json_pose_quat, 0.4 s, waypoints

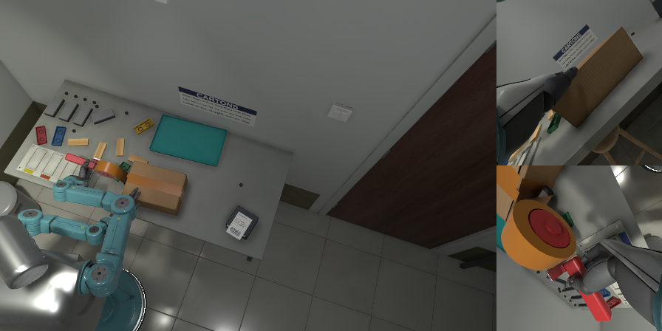R 599 34 146, 100 -2 -6, -6 2 -100, 15, tips 20 34 123, 20 66 126, 4 62 125. L 431 -184 46, 42 -18 -89, -83 33 -45, 30, tips 56 -104 74, 27 -143 97, 4 -154 102. Base. Camera -28 -658 1758, 41 -3 -91, 11 -99 8
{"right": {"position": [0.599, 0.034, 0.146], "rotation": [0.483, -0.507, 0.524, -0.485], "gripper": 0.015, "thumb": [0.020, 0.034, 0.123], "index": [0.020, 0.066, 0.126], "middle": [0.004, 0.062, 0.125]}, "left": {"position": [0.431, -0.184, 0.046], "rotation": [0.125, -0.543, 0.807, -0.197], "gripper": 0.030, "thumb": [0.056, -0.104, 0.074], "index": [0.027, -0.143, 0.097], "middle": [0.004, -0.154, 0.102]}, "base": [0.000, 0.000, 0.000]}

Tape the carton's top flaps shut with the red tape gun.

{"right": {"position": [0.601, 0.036, 0.184], "rotation": [0.540, -0.435, 0.569, -0.442], "gripper": 0.000, "thumb": [0.007, 0.057, 0.113], "index": [0.020, 0.041, 0.116], "middle": [0.005, 0.053, 0.121]}, "left": {"position": [0.428, -0.182, 0.031], "rotation": [0.110, -0.544, 0.815, -0.167], "gripper": 0.015, "index": [0.029, -0.132, 0.108], "middle": [0.004, -0.140, 0.115]}}
